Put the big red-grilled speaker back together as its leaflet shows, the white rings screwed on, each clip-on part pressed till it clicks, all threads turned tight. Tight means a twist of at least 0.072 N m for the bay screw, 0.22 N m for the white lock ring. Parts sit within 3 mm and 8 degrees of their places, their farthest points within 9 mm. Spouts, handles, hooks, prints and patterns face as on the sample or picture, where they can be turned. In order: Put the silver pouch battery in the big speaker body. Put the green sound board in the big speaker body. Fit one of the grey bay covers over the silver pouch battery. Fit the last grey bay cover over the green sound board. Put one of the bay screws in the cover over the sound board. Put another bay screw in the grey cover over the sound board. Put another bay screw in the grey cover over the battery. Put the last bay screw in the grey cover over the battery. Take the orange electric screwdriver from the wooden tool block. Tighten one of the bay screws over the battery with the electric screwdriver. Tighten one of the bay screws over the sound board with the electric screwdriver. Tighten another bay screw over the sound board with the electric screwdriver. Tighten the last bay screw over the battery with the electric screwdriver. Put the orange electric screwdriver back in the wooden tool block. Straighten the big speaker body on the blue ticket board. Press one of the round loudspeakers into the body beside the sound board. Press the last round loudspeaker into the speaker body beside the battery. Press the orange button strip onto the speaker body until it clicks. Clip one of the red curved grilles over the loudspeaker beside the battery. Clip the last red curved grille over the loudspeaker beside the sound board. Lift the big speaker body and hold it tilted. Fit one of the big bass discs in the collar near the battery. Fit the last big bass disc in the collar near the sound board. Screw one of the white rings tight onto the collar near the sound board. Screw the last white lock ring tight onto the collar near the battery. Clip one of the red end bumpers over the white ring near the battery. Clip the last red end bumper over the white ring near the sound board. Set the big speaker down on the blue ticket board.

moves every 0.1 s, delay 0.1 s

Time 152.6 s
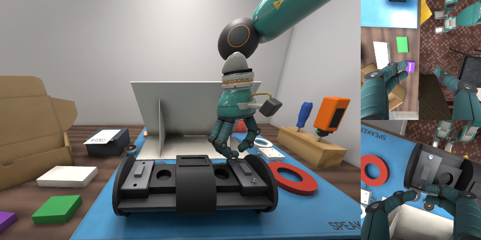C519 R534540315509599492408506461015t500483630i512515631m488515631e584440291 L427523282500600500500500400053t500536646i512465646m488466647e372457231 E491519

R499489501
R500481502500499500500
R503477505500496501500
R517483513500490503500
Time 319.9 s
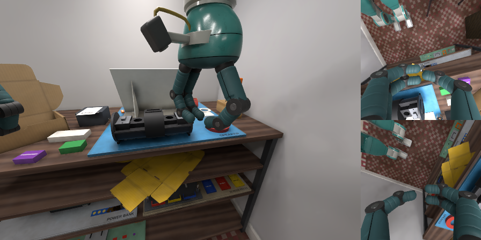C523 R510520299500600500440500580015t500483629i512515630m488516630e585463297 L436520288501600499401501514001t500511630i512491631m488493629e377463242 E491523

hold
hold
B501501497
B505503490
R499500500 B511506480
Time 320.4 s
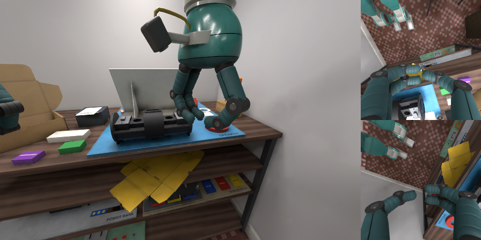C523 R510520299500600500440500580015t500483629i512515630m488516630e584463297 L436520288500600499401501514001t500511630i512491631m488493629e376463242 E491523

B518510469
B523513458
B528515449
B532517441
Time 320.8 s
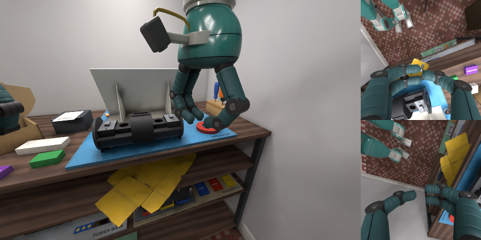C523 R510520299500600500440500580015t500483629i512515630m488516630e585463297 L436520288501600499401501514001t500511630i512491631m488493629e377463242 E491523

B536519435
B539520430
B541521426
B542522423
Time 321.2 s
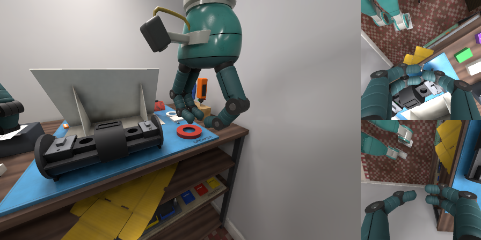C523 R510520299500600500440500580015t500483629i512515630m488516630e585463297 L436520288501600499401501514001t500511630i512491631m488493629e377463242 E491523

B543522422
B543522423
B542521425
B539520429
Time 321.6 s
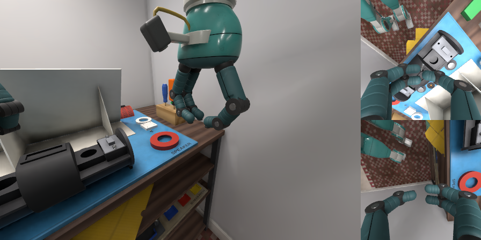C523 R510520299500600500440500580015t500483629i512515630m488516630e585463297 L436520288501600499401501514001t500511630i512491631m488493629e377463242 E491523

B536519434
B532517441
B528515448
B523513457
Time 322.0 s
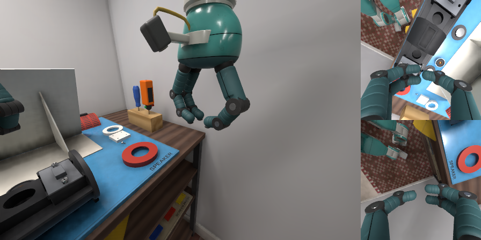C523 R510520299500600500440500580015t500483629i512515630m488516630e585463296 L436520288501600499401501514001t500511630i512491631m488493629e377463242 E491523

B518510467
B512507477
B506504488
hold
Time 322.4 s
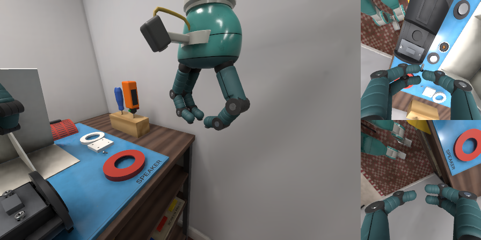C523 R510520299500600499440500580015t500483629i512515630m488516630e585463296 L436520288501600499401501514001t500511630i512491631m488493629e377463241 E491523

hold
hold
hold
hold
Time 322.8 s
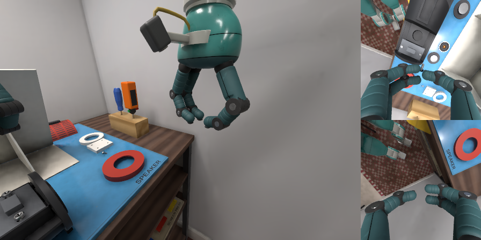C523 R510520299500600500440500580015t500483629i512515630m488516630e584463297 L436520288501600499401501514001t500511630i512491631m488493629e377463242 E491523

L501502504500498500500
L503505510500495500500
L505510518500491500500
L507515526500488500500
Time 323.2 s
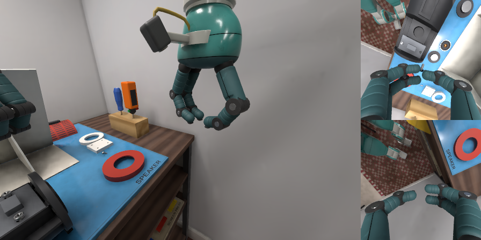C523 R510520299500600500440500580015t500483629i512515630m488516630e584463297 L437523292501600499400501506001t500511630i512491631m488493629e379465245 E491523

L509520535500484500500
L511524542500480500500
L512526545500477500500
L513527547501477500500
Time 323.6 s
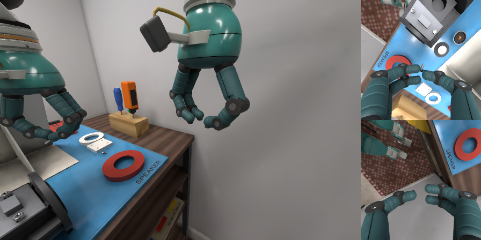C523 R510520299500600500440500580015t500483629i512515630m488516630e584463297 L441531307501600499402500482001t500511630i512491631m488493629e385470254 E491523

L513527547501477500500
L512527547501477500500
L512526546501477501500
L512525544501478501500
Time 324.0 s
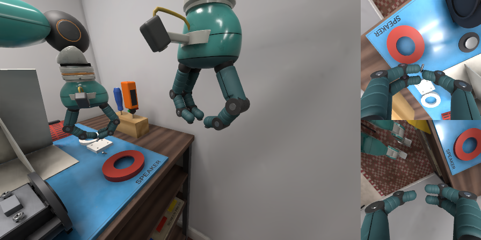C523 R510520299500600500440500580015t500483629i512515630m488516630e584463297 L446543328501600499414500449001t500511630i512491631m488493629e400479266 E491523

L510521538501482500500
L508517530501486500500
L505512522501490500500
L503507514501494500500
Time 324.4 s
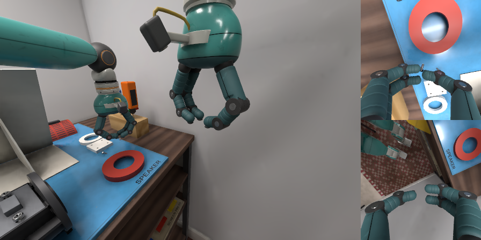C523 R510520299500600500440500580015t500483629i512515630m488516630e584463297 L451553343500600499431499428001t500511630i512491631m488493629e421484276 E491523

L502503507501497500500
hold
hold
hold
L499505499
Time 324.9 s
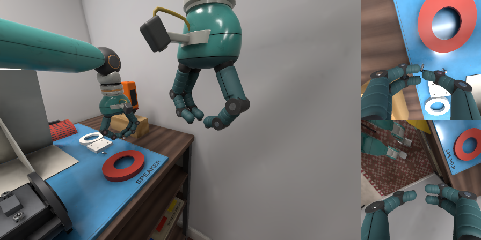C523 R510520299500600500440500580015t500483629i512515630m488516630e584463297 L451553345500600500433500426001t500511630i512491631m488493629e423485276 E491523

L499510499
L500513499
L500514499e502504500
L500514499e501504499
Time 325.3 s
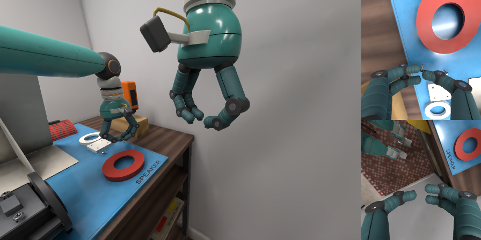C523 R510520299500600500440500580015t500483629i512515630m488516630e584463297 L451558345500600500433500426001t500511630i512491631m488493629e424487276 E491523

L500511499e501504499
L500506500
L500502500
hold
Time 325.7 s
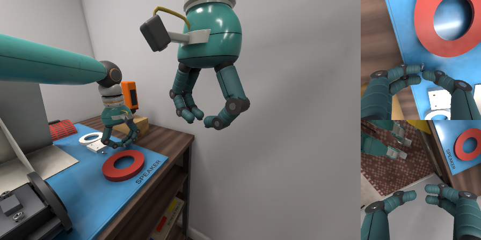C523 R510520299500600500440500580015t500483629i512515630m488516630e584463297 L451561344500600500433500426001t500511630i512491631m488493629e424488276 E491523

hold
hold
L500502500
L500503500
L500504500
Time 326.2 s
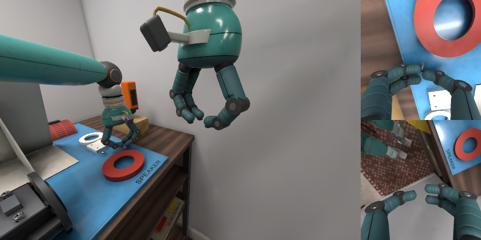C523 R510520299500600500440500580015t500483629i512515630m488516630e584463297 L451562344500600500433500426001t500511630i512491631m488493629e425489276 E491523

L499504500501499500500
L500504500
L500500500500500500500
hold
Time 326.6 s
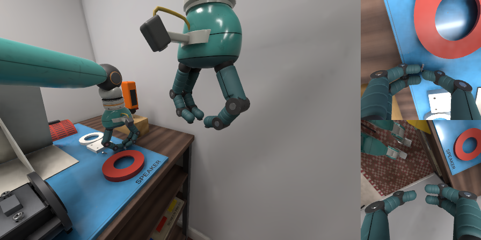C523 R510520299500600500440500580015t500483629i512515630m488516630e584463297 L451563344500600501433501426001t500511630i512491630m488493629e424489276 E491523

hold
hold
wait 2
Lt500498499i500503499
Lt500499500i500501500
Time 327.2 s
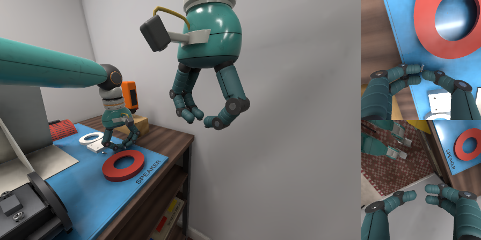C523 R510520299500600500440500580015t500483629i512515630m488516630e584463297 L451563344500600500433500426001t500511630i512491630m488493629e424489276 E491523

Lt500501500i500499500m500499500
Lt500502500i500498500m500498500
Lt500504500i500496500m500496500
Lt500505500i500494500m500493501
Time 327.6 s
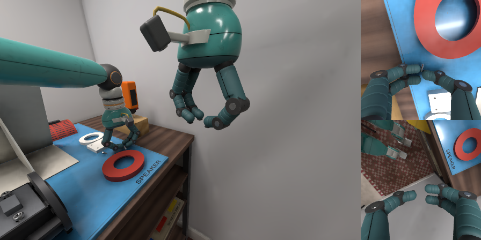C523 R510520299500600500440500580015t500483629i512515630m488516630e584463297 L451563344500600501433501426004t500512630i512490631m488492629e424489276 E491523

hold
Lm500495501
Lt500501499
hold
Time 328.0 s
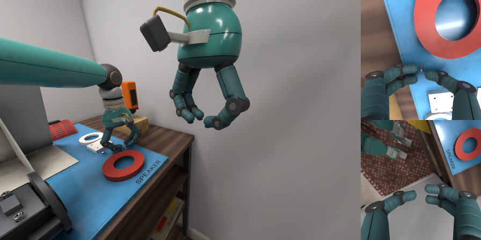C523 R510520299500600500440500580015t500483629i512515630m488516630e584463297 L451563344500600501433501426014t500516630i512485631m488485631e424489276 E491523

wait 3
L500497500
L500493500
L500487500
L500484499
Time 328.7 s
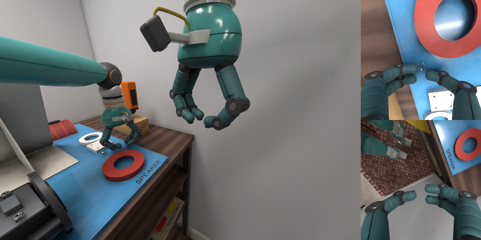C523 R510520299500600500440500580015t500483629i512515630m488516630e584463297 L451561344500600501433501426015t500517629i512485631m488485631e423487276 E491523

L500489500
L499496500
hold
hold
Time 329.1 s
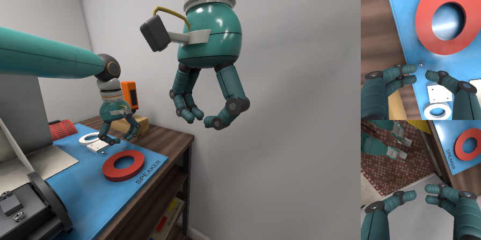C523 R510520299500600500440500580015t500483629i512515630m488516630e584463297 L451557344500600501433501426015t500517629i512485631m488485631e422486276 E491523

L504497499
L510493498
L518487495
L525481492
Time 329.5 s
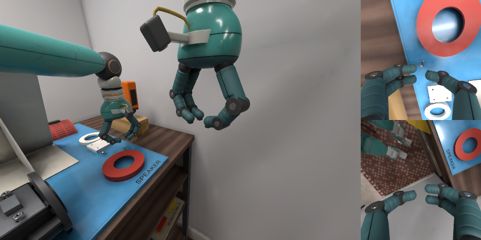C523 R510520299500600500440500580015t500483629i512515630m488516630e584463297 L454555344500600501433500426015t500517629i512485631m488485631e422485276 E491523

L529474487
L528470481
L513471471
L496474463e466486489
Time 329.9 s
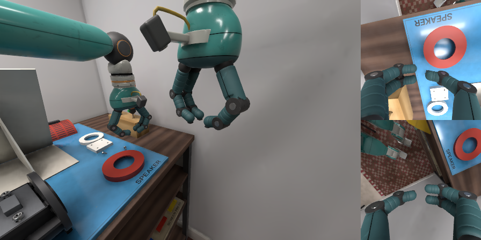C523 R510520299500600500440500580015t500483629i512515630m488516630e584463297 L465543337500600501433501426015t500517629i512485631m488485631e418480276 E491523

L483479459e459487483
L476483459e458490479
L473485459e459491476
L473485459
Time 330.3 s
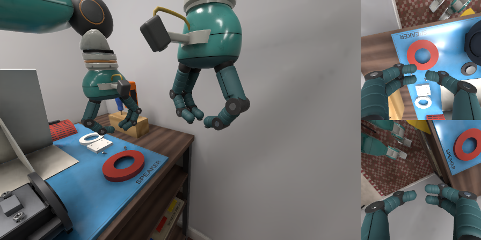C523 R510520299500600500440500580015t500483629i512515630m488516630e585464297 L458534319500600502433501426015t500517629i512485631m488485631e400475267 E491523

L473485459
L473485459
L473485459
L473485459
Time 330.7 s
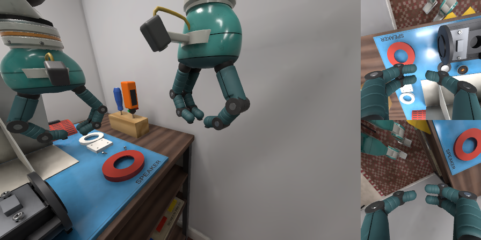C523 R510520299500600500440500580015t500483629i512515630m488516630e585463297 L448528304500600502433501426015t500517629i512485631m488485631e388471257 E491523

L473485460
L474485461499500501500
L478487466
L482489471
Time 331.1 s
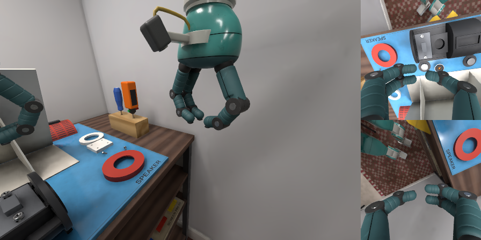C523 R510520299500600500440500580015t500483629i512515630m488516630e585463297 L435521284500600501433501426015t500517629i512485631m488485631e374463237 E491523

L487493480
L492496488
L496498495
hold
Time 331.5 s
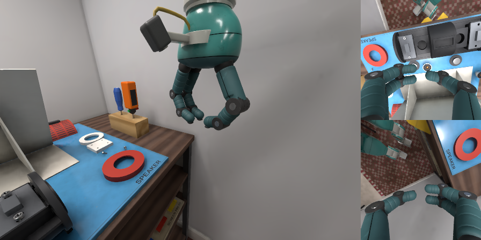C523 R510520299500600500440500580015t500483629i512515630m488516630e584463297 L429518276500600501433501426015t500517629i512485631m488485631e371460229 E491523

hold
hold
B500500502
L500500500 B500499508
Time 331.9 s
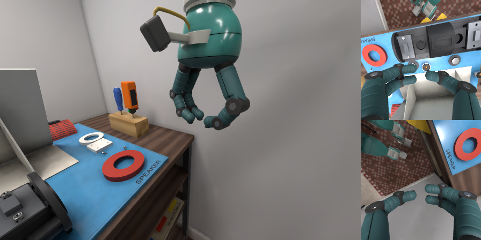C523 R510520299500600500440500580015t500483629i512515630m488516630e584463297 L429518276500600501433500426015t500517629i512485631m488485631e371460229 E491523

B499499517
B498498527
B498497536
B498496544
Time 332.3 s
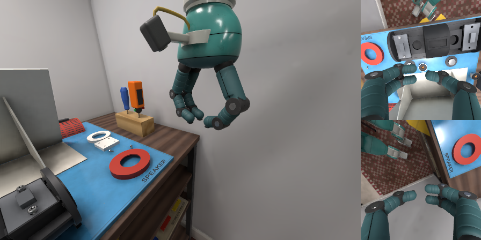C523 R510520299500600500440500580015t500483629i512515630m488516630e584463297 L429518276500600501433500426015t500517629i512485631m488485631e371460229 E491523

B498496552
B497495558
B497495564
B496495569
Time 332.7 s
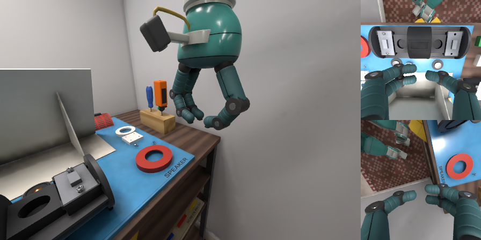C523 R510520299500600500440501580015t500483629i512515630m488516630e582463298 L429518276500600501433500426015t500517629i512485631m488485631e370460225 E491523

B496494574
B496493577
B497493579
B497493580
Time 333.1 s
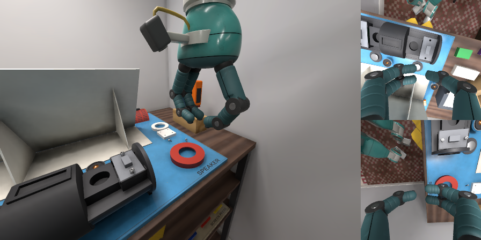C523 R510520299500600500440500580015t500483629i512515630m488516630e584463297 L429518276500600501433501426015t500517629i512485631m488485631e371460229 E491523

B496494580
B496494579
B496494577
B496494573
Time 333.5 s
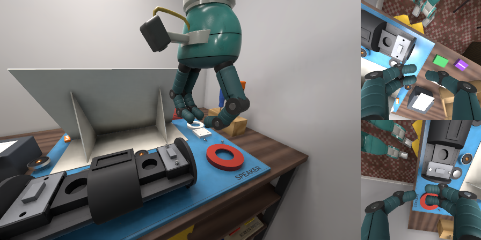C523 R510520299500600500440501580015t500483629i512515630m488516630e582463299 L429518276500600501433501426015t500517629i512485631m488485631e370460225 E491523

B497494568
B497494564
B497495559
B498496551
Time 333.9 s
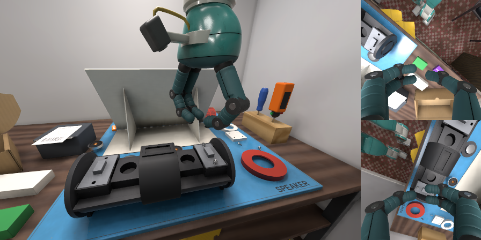C523 R510520299500600500440501580015t500483629i512515630m488516630e583463298 L429518276500600501433501426015t500517629i512485631m488485631e370460226 E491523

B498497543
B498498535
B499498527
B499498517
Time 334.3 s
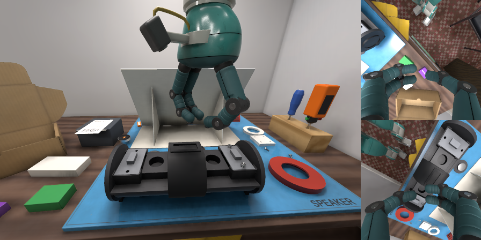C523 R510520299500600500440500580015t500483629i512515630m488516630e584463297 L429518276500600501433501426015t500517629i512485631m488485631e371460229 E491523

B499499508
hold
hold
hold
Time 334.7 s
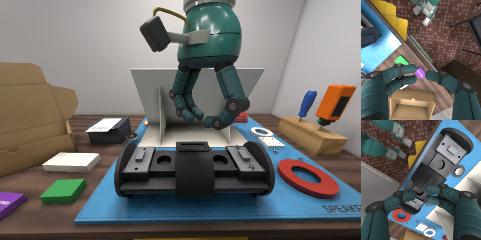C523 R510520299500600500440500580015t500483629i512515630m488516630e584463297 L429518276500600501433500426015t500517629i512485631m488485631e371460229 E491523

hold
hold
R503500501500505500500
R506500502500510500500
